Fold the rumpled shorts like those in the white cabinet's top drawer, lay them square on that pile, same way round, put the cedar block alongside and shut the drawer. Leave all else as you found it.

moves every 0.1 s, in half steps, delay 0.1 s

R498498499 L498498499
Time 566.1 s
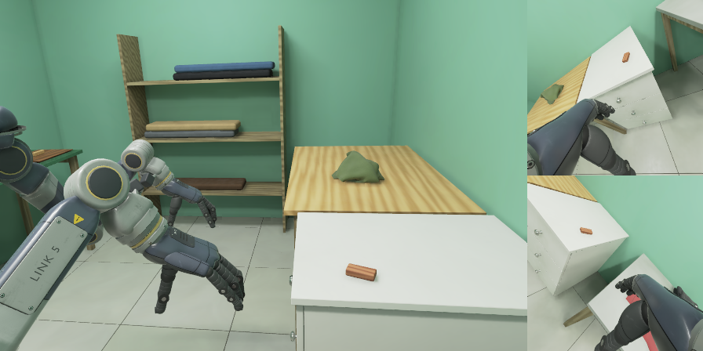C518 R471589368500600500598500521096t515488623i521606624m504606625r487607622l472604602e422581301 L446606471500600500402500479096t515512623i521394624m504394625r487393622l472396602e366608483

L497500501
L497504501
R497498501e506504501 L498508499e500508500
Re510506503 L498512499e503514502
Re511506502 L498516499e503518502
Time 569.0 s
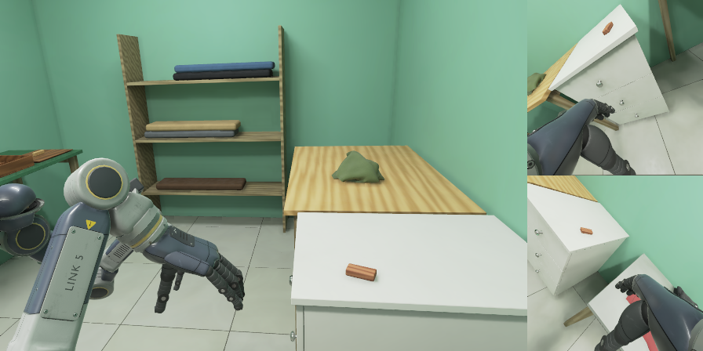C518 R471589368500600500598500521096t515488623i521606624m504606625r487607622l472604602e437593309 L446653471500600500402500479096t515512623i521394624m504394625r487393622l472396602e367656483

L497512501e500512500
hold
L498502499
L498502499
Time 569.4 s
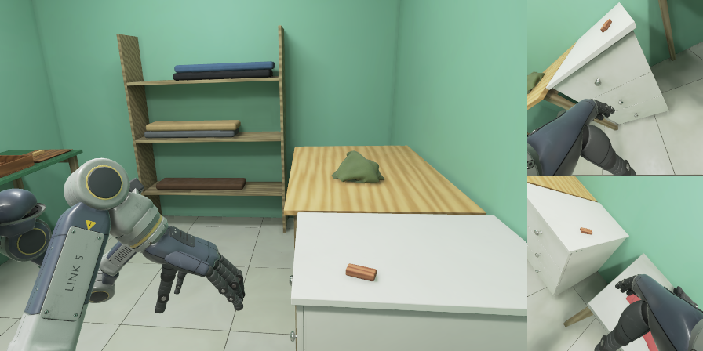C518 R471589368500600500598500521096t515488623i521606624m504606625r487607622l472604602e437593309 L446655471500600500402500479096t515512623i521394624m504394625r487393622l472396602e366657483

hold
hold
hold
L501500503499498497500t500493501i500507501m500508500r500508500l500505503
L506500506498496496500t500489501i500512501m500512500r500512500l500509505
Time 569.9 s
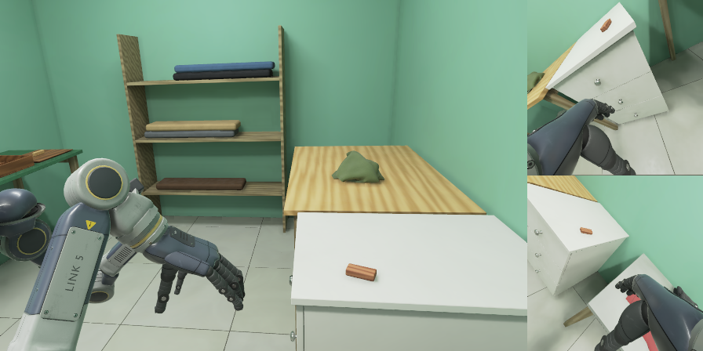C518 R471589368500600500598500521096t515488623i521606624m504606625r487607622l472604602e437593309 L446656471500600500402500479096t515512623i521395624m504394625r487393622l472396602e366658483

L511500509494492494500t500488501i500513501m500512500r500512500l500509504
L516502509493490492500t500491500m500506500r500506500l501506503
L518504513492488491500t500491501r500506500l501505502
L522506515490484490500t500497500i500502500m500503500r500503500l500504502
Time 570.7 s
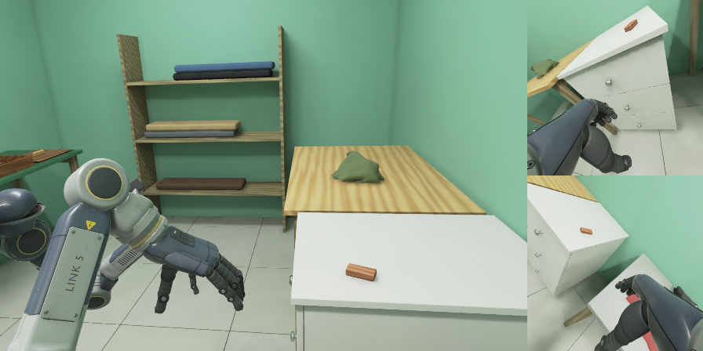C518 R471589368500600500598500521096t515488623i521606624m504606625r487607622l472604602e437593309 L456658477516598488409510459069t515494625i521411626m504410625r488411622l472409609e364661478

L529506521486478485500t500491500i500506500m500505500
L530508520487478483500t500508500i500498500m500501500
L533508519487478483500
L532508521486478485500
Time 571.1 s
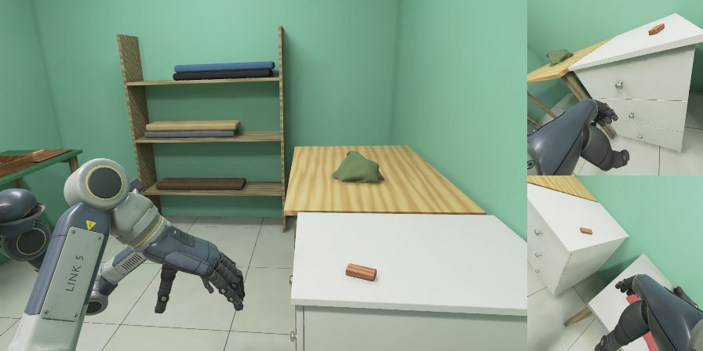C518 R471589368500600500598500521096t515488623i521606624m504606625r487607622l472604602e437593309 L463659482530594481419515444061t515489625i521414626m504413625r488411622l472409609e363663474

L530506520487480483500
L530508520488480484500
L530508520486478485500
L530508520486478485500
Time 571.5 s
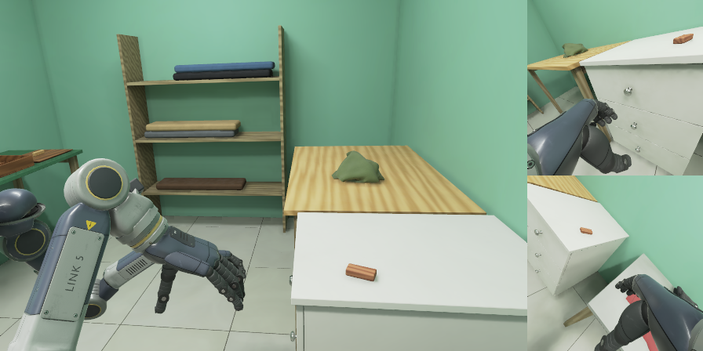C518 R471589368500600500598500521096t515488623i521606624m504606625r487607622l472604602e437593309 L471661486544587478431517430067t515494624i521412626m504412625r488411622l472409609e364664472

L530508520487478483500
L531508518487480483500
L531508518487480483500e508500498
L531508518487478483500
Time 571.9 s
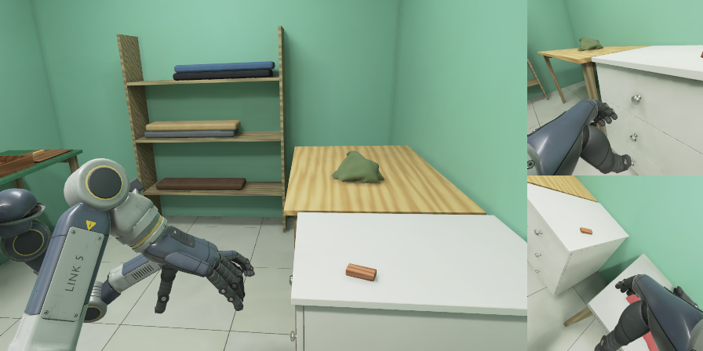C518 R471589368500600500598500521096t515488623i521606624m504606625r487607622l472604602e437594309 L479663490557579476445516418067t515494624i521412626m504412625r488411622l472409609e366664470

L530508520486478485500
L531508518486478485500
L531508518488478484500
L531508518488480484500
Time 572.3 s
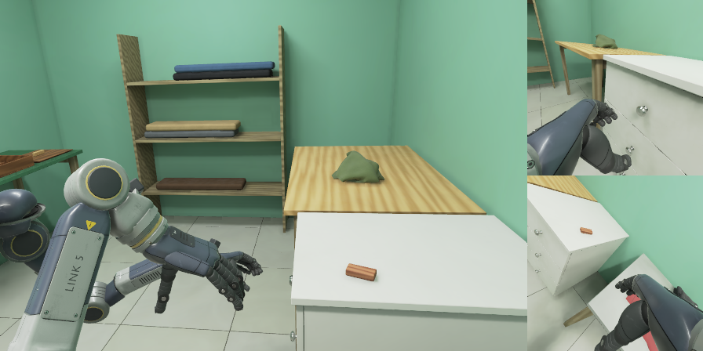C518 R471589368500600500598500521096t515488623i521606624m504606625r487607622l472604602e437594309 L487665494570569479461512409067t515494624i521412626m504412625r488411622l472409609e369664469

L531508518486480485500
L531508518486478485500
L528506516487480486500
L523506513489484487500
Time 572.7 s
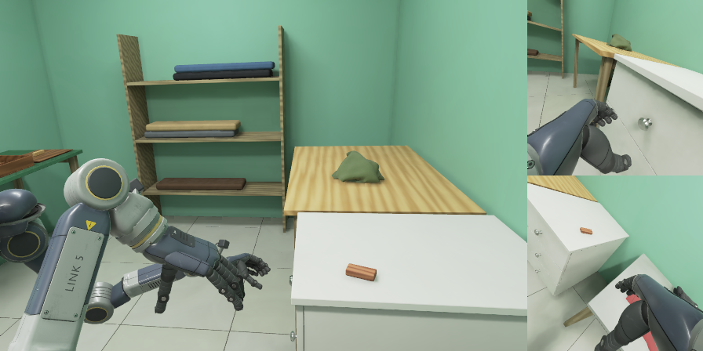C518 R471589368500600500598500521096t515488623i521606624m504606625r487607622l472604602e437594309 L493666498579560483475507404067t515494624i521412626m504412625r488411622l472409609e372663468

L519504511492486491500
L517504510493488492500
L512502507495490493500
L507502504496494495500
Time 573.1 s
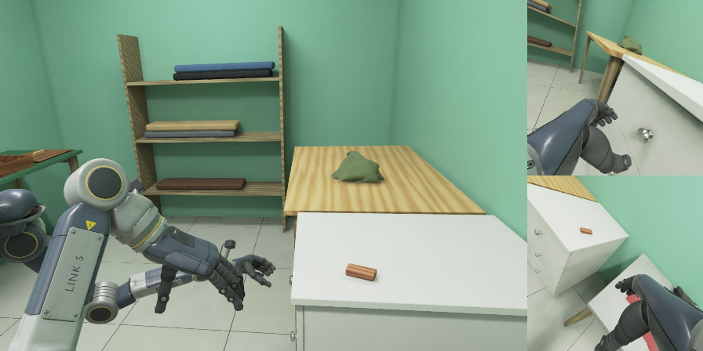C518 R471589368500600500598500521096t515488623i521606624m504606625r487607622l472604602e437594309 L499667501585551489486501401067t515494624i521412626m504412625r488411622l472409609e377662466

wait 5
L497498501
hold
hold
L498498499
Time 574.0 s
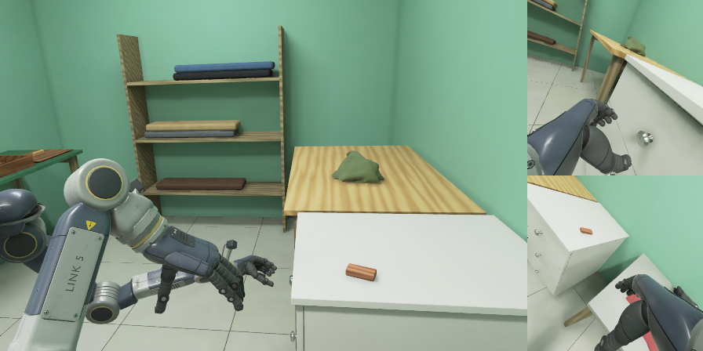C518 R471589368500600500598500521096t515488623i521606624m504606625r487607622l472604602e437594309 L499667502586550490488500401067t515494624i521412626m504412625r488411622l472409609e377662466

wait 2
L501498498
L505498496
L507498495
L507500495
L507500495
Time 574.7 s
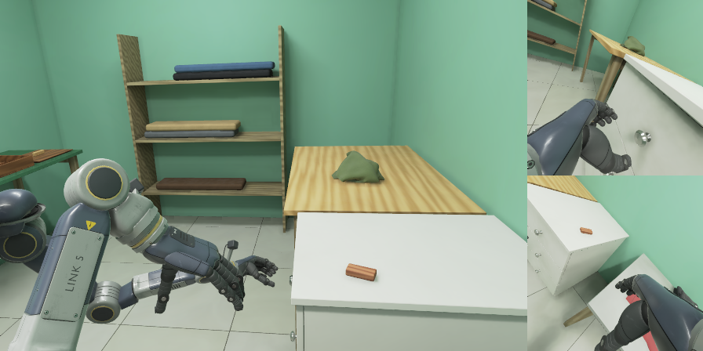C518 R471589368500600500598500521096t515488623i521606624m504606625r487607622l472604602e437594309 L501667501586550490488500401067t515494624i521412626m504412625r488411622l472409609e379661466

L507500495
L509500496
L509498496
L508498493
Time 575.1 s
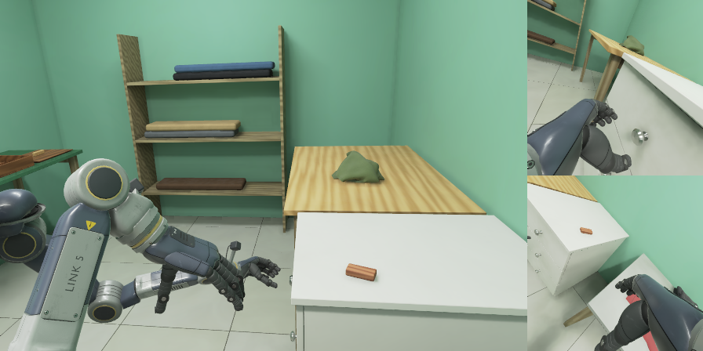C518 R471589368500600500598500521096t515488623i521606624m504606625r487607622l472604602e437594309 L503668500586550490488500401067t515494624i521412626m504412625r488411622l472409609e380660466

L507500495
L509500496
L509498496
L509500496
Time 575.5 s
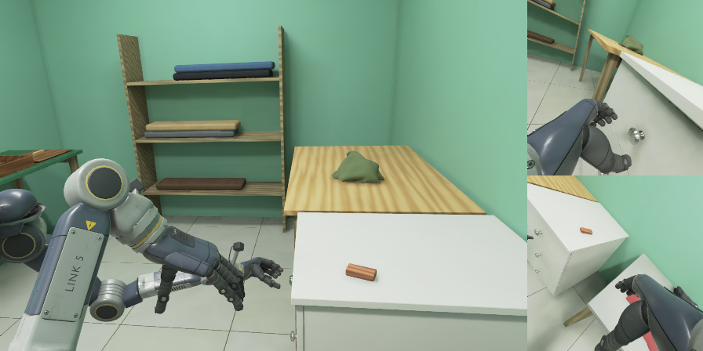C518 R471589368500600500598500521096t515488623i521606624m504606625r487607622l472604602e437594309 L505668499586550490488500401067t515494624i521412626m504412625r488411622l472409609e382659465

L509500496
L508498498
L508500498
L508500498
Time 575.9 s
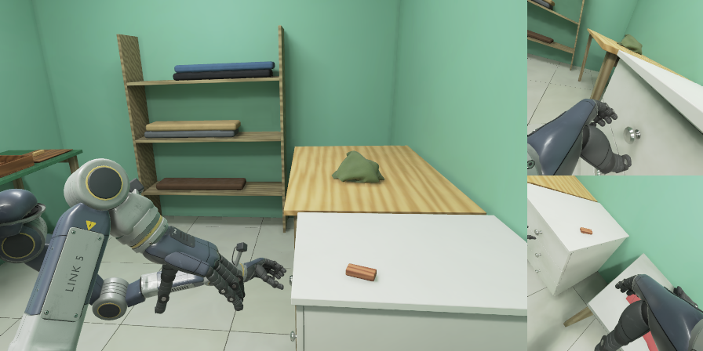C518 R471589368500600500598500521096t515488623i521606624m504606625r487607622l472604602e437594309 L508668498586550490488500401067t515494624i521412626m504412625r488411622l472409609e384658465

L508498498
L510498499
L510500499e512490507
L510500499
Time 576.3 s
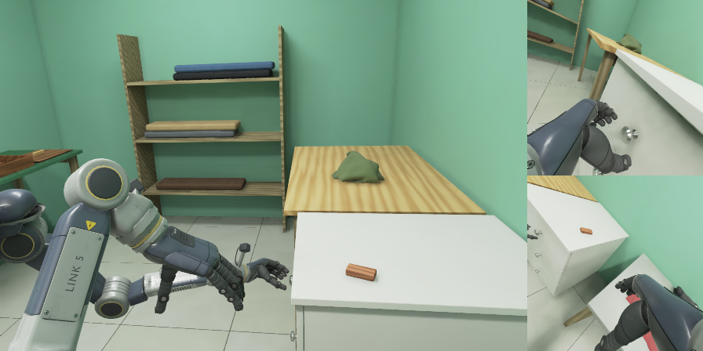C518 R471589368500600500598500521096t515488623i521606624m504606625r487607622l472604602e437594309 L510668498586550490488500401067t515494624i521412626m504412625r488411622l472409609e387656466

L508500498
L509498496
L510500499
L509498501
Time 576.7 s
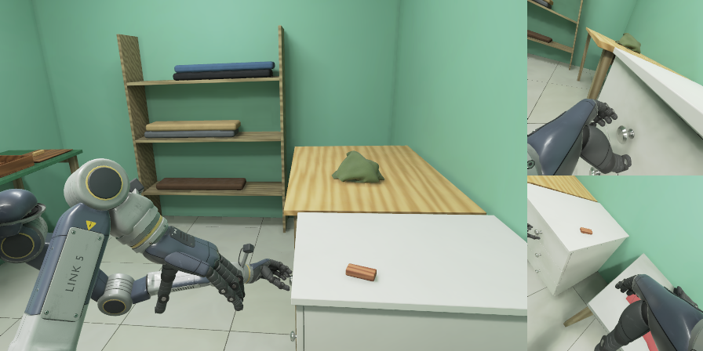C518 R471589368500600500598500521096t515488623i521606624m504606625r487607622l472604602e437594309 L513669497586550490488500401067t515494624i521412626m504412625r488411622l472409609e389655466

L509500501
L508498498
L508500498
L510500499
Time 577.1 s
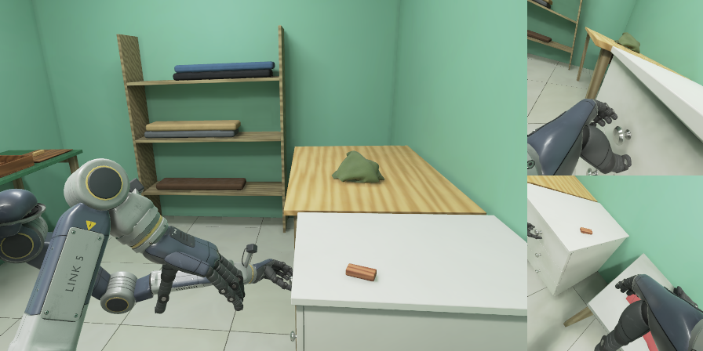C518 R471589368500600500598500521096t515488623i521606624m504606625r487607622l472604602e437594309 L515669497586550490488500401067t515494624i521412626m504412625r488411622l472409609e390654466

L508498498
L505498499
hold
hold
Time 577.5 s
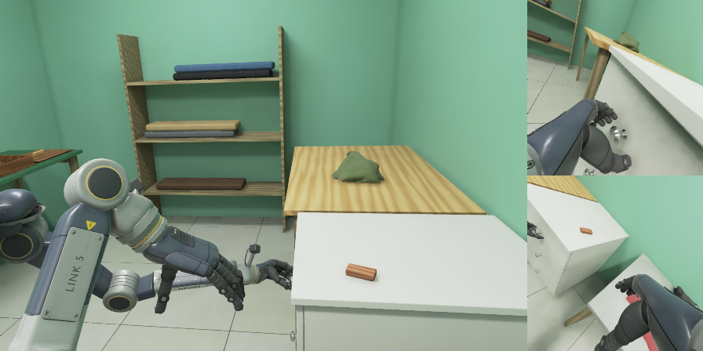C518 R471589368500600500598500521096t515488623i521606624m504606625r487607622l472604602e437594309 L517669497586550490488500401067t515494624i521412626m504412625r488411622l472409609e392652466

hold
Lt500495500i500503500m500505500r500505500l500505500
hold
Lt500495500i500503500m500505500r500505500l500505500
Lt500496500i500504500m500505500r500505500l500505500
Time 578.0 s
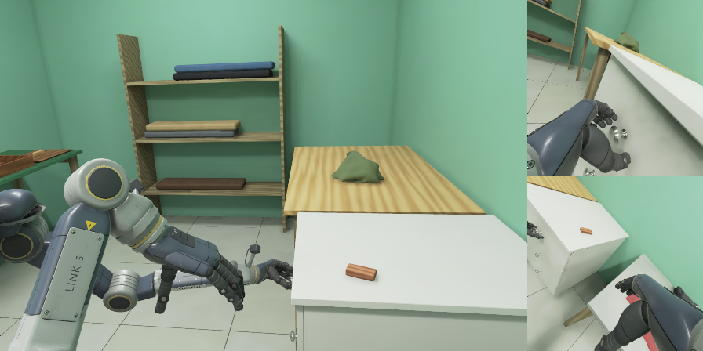C518 R471589368500600500598500521096t515488623i521606624m504606625r487607622l472604602e437594309 L517669497586550490488500401059t515490624i521415626m504417625r488416622l472415609e392652466

Lt500496500m500505500r500505500l500506500
Lt500496500i500504500m500505500r500505500l500505500
Lt500496500i500504500m500505500r500505500l500505500
Lt500496500i500505500m500505500r500505500l500506500
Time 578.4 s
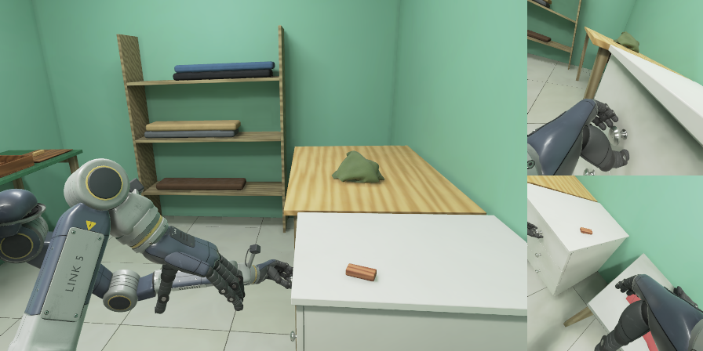C518 R471589368500600500598500521096t515488623i521606624m504606625r487607622l472604602e437594309 L517669497586550490488500401049t515485624i521419626m504423625r488422622l472422609e392652466

Lt500496500i500505500m500505500r500505500
Lt500496500i500505500m500505500r500505500l500505500
Lt500496500i500506500m500505500r500505500l500505500
Lt500496500i500506500m500505500r500505500l500505500
